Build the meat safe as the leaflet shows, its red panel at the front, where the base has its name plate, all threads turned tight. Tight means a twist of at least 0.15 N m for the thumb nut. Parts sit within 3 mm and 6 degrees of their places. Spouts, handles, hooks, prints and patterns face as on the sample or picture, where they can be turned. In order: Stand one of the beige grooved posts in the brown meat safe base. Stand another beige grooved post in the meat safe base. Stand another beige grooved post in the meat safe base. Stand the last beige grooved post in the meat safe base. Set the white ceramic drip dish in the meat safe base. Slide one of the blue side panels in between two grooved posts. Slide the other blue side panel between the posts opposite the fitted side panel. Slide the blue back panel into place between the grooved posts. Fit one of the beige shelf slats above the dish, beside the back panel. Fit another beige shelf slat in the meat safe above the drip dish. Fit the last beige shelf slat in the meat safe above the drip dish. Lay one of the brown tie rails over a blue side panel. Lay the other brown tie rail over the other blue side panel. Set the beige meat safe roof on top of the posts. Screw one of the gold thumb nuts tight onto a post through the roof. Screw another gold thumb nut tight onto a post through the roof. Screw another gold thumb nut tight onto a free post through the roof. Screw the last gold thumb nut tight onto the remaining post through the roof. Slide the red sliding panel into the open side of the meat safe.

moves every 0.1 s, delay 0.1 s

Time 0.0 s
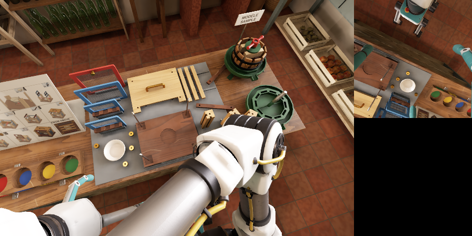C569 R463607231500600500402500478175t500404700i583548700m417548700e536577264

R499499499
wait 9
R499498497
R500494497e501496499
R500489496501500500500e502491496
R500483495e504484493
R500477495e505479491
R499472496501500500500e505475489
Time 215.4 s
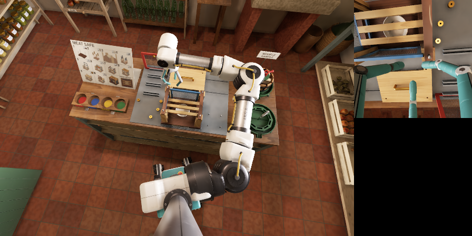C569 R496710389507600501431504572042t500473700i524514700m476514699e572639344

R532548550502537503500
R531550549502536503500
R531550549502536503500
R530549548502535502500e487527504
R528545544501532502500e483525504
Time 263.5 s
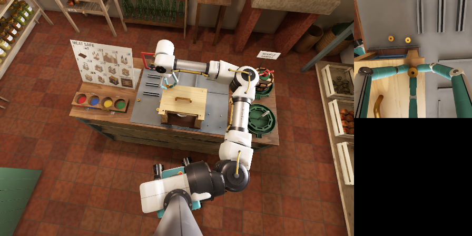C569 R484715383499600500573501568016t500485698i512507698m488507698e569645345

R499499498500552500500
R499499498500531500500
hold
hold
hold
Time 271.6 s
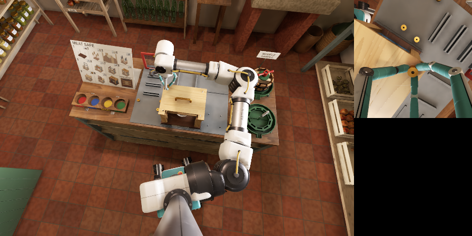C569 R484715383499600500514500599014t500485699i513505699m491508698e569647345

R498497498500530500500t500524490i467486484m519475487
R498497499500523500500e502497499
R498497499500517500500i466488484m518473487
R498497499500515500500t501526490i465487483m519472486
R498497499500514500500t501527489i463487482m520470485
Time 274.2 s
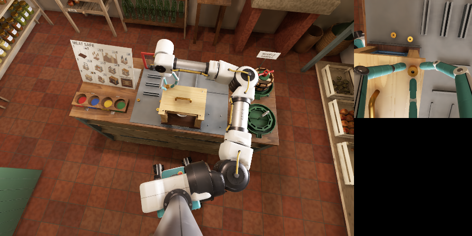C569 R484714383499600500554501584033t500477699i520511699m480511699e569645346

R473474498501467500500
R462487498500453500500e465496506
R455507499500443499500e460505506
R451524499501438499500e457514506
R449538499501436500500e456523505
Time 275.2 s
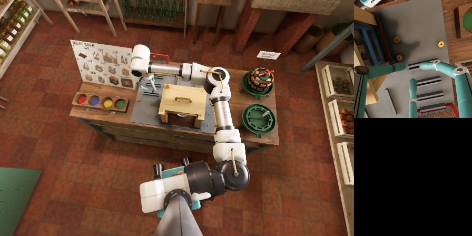C569 R455725383500600500431500572033t500477699i520511699m480511699e540652348

R450552499501435500500e445528488
R452550499501437501500e443527486
R457544498501444500500
R464537499501453501500
R474527499501466500500
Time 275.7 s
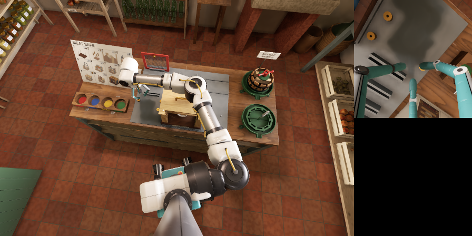C569 R436745383500600499400500495033t500477699i520511699m480511699e519662344

R483517499501477500500
R490509498501487500500
hold
hold
hold
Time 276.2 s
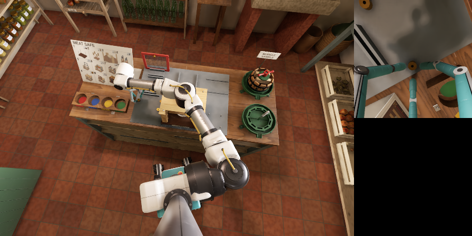C569 R429753383500600500407500463033t500477699i520511699m480511699e510667340

hold
R500500499
R500503499
R500508499
R500515499
R500521499
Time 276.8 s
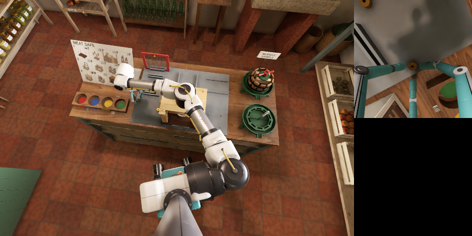C569 R429754383500600500407500462033t500477699i520511699m480511699e509667339

R500521499
R500517499
R499511498
hold
hold
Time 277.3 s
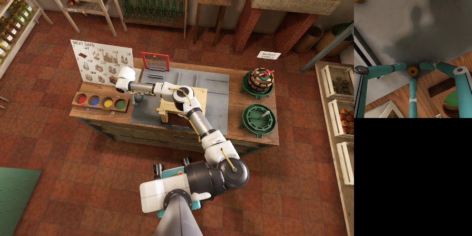C569 R429761383500600500407500462033t500477699i520511699m480511699e508672338

hold
hold
Rt500504500i496498500m504498500
Rt500509500
Rt500503500i496498500m504498500
Rt500504500i496498500m504497500
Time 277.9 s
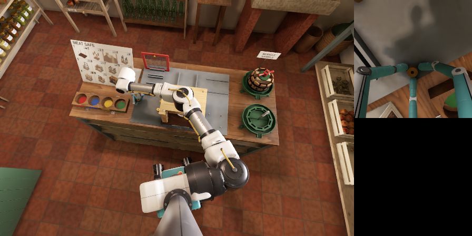C569 R429762383500600500407500462024t500483699i516509699m484510699e508672338

Ri496498500m504497500
Ri497498499m503498499
Rt500506498i492496497m508496497
Rt500507497i491495496m509495496
R500495499t500508498i491495497m509495497
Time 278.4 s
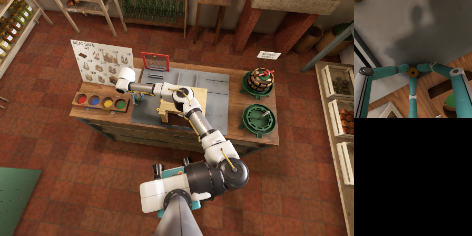C569 R429762383500600500407500462017t500485699i513508699m487507699e508672338

R500489498500499500500
R504478495500493500500e510487507
R511466490500483500500t500506498e523479513
R521456483500468500500i491494497e538473519
R530449475500454500500e550470521
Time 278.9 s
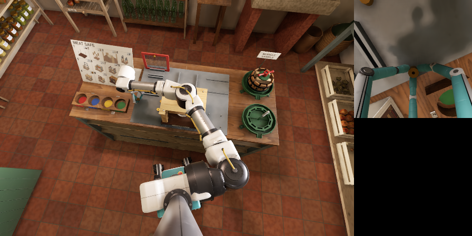C569 R430757382500600500410500456017t500486699i513508699m487507699e511669340

R537445469499442500500e557469519
R542442465499436500500t500507497i490494496m510494496e557468516
R544440464499432500500t500508498i488493496m512494496e558467511
R544440463500431499500t500509497i487492495m513493495e555467507
R544441463500431499500e550470504
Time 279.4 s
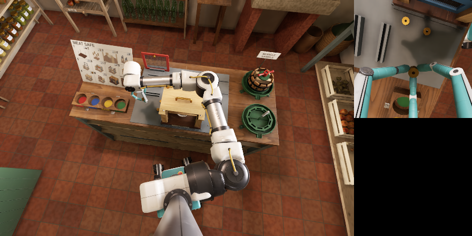C569 R445734370499600500472500404016t500486699i513508699m488507699e533656347

R543442463500431499500e547472501
R543447463499431499500e547474498
R543454464499430499500
R543464464499431499500
R543474464499431499500
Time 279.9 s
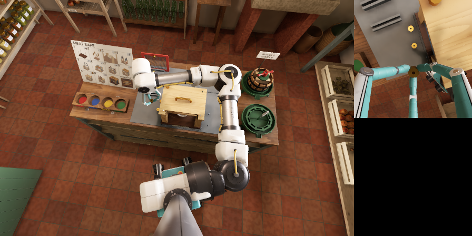C569 R463714357499600500561501421016t500486698i513508699m488507699e553646349

R540482467499436499500
R535489470500443499500
R527497476500455499500
R518504483500469499500t500507498i489493496m510495497
R510507489499481500500t500506499i491494497m508496498
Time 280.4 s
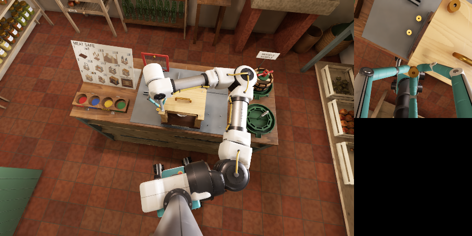C569 R477709346500600501599500488016t500486698i513508699m488507699e567645347

hold
Rt500506498m509496497
R500500498
hold
R500499499500500499500
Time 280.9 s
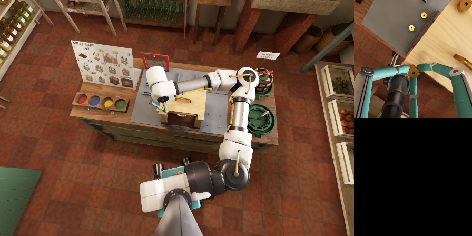C569 R479711344500600500600500500017t500486699i514508699m488508699e570647346

hold
R499499499
R498500499
R498503498
R498505498i490495497m508495497
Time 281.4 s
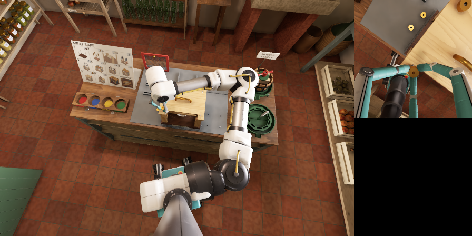C569 R479711344500600500600500500017t500486699i514507699m488508699e569647346

R498506498
R498506498
R498507499
R499507499
R499507499
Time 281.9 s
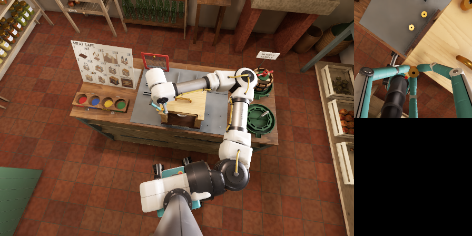C569 R478713344501600499600499499017t500486699i513508699m488507699e569649346

hold
hold
R500501499i490494496m510496496
hold
Rt500507498i489494496
R499500499t500508497i488494495m511495496
R499499499t500510497i487493495m513494496
hold
Ri487492495
Rm513494495
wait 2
R500499499500523500500t500507498i489494496m511495496
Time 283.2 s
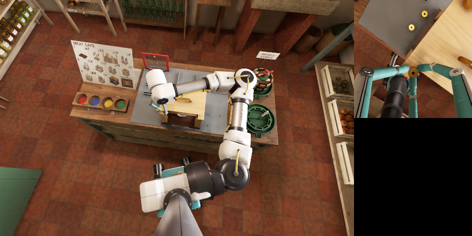C569 R478715344500600499600500500016t500486698i513507699m488507699e569650347

R499499499501546500500t500506499i491495497m509497497
R499499499501564500500
R499500499501572500500m508496497e504495499
R500500500501574500500
R500500500500576500500
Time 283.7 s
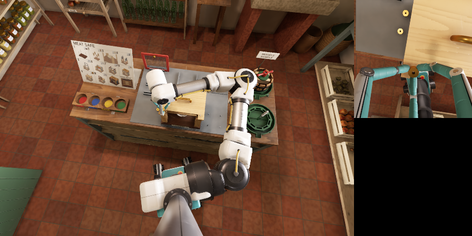C569 R478715344500600500584500446017t500486699i513507699m488508699e569649347

R500500500500576500500
R500500500500576499500t500508497i488494495m511494496
R500500499500576499500t500509497i487493495m512493496e500496500
R500500499500576499500i486492495m513493495
R500499499501576499500
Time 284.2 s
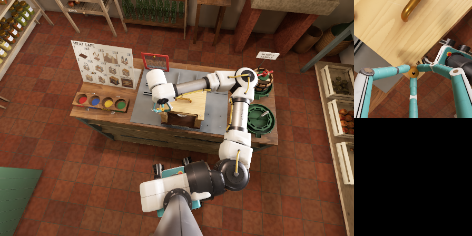C569 R479715345500600500497500400016t500487699i513508699m488508699e570648346

R500499499501576499500e503492499
R500500499501576499500
R500500498501576500500
R500500498500576500500
R500500498500576500500t500505499i490496497m508495498e504496499
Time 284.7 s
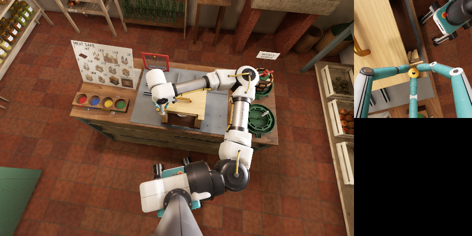C569 R479715345501600500413501451016t500487699i513508699m488508699e569645346

R500499498500576500500t500506498i489495496m509494497
R500499498501576499500t500508497i486494495m510493496
R500500498500576499500t500509497i485493495m512492496
R500500498500576500500m512492495e503492499
R499500498501577500500
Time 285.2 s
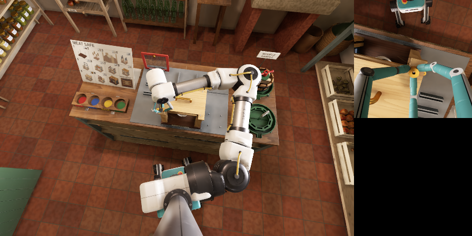C569 R479714344501600499413501549016t500487698i513508699m488508699e570642345

R499500498501577500500i486493495
R499500498501576499500t500505499i490495497m508495498
R499500499500576500500t500506498i489494496m509494497
R499500499500576500500t501507497i486493495m510493496e501495499
R499500499500576500500t501509497i485493494m512493495
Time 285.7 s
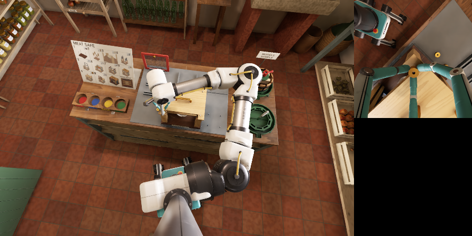C569 R479715344500600499498501600016t500486699i514508699m488508699e570640345

R499500499501576499500
R499500499501572499500t501506499i489496497m507496498e501492498
R499499499500553500500t501506498
R499499499500531500500t501508498i487495496m509495497
R499499499500514500500t501509497i486494495m511494496
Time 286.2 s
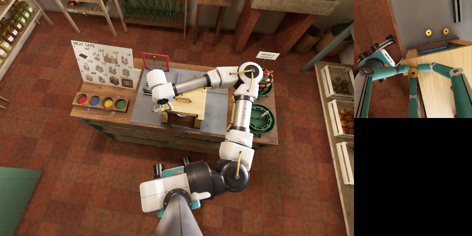C569 R479715344500600499581500558016t500486699i513508699m488507699e570637345

Rt501510497i486493495m512494496
hold
Rt501506498i489495496m508496497
hold
Rt500504499i492497497m506497498
R500499499500498500500t500502499i497499499m502499499
R501499500500492500500t500499500i501500500m499500500
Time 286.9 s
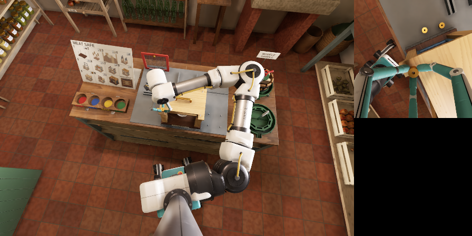C569 R479714344500600499588500548017t500486699i513508699m487508699e570636345

R501499500500473500500i501501500m499501500
R500499500500452500500t500499500i501501500m499501500
R499499500500436500500t500498500i502501500m498502500
R499499499500428500500t500495500i505502500m495503500e501508501
R498499499500425500500t500494500i504502500
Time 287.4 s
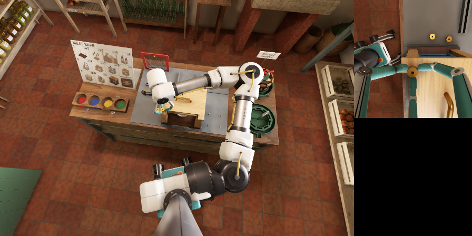C569 R479714344500600499553501585023t500482699i516509699m485509699e570638345

R499499498500424500500t500496500m497502500
R498500498499423500500i501501500
R498499499499423500500m499500500e502507502
R498499499499423501500
R499499498500423500500
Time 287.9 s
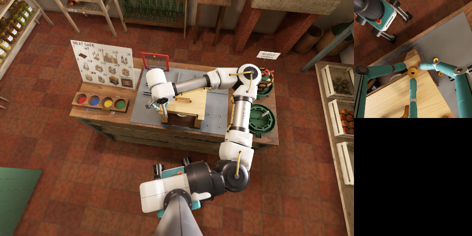C569 R479715344501600499454501589032t500477699i519511699m481511699e570641345

R499499498500423500500
R499499498500424500500e501506501
R499499498499424500500
R499499498499424500500
R499498499500423500500e501505500
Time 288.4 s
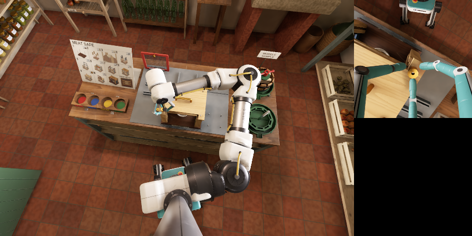C569 R479713343501600499400501506032t500477699i519511699m480511699e569642345

R499499498500423501500
R499499498500423501500
R500500497499423500500
R500499499500423500500e502507500
R500499498500423500500
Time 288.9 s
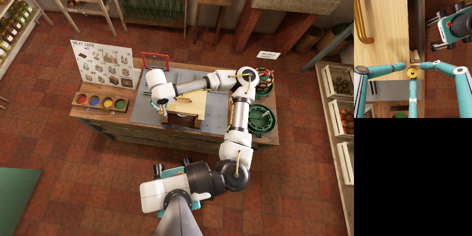C569 R479714343501600500445500417032t500477699i519511699m480511699e569646346

R500499498500423500500e503503499
R500499499500424500500
R500499499500424501500
R500500499499424500500
R500500499500423500500
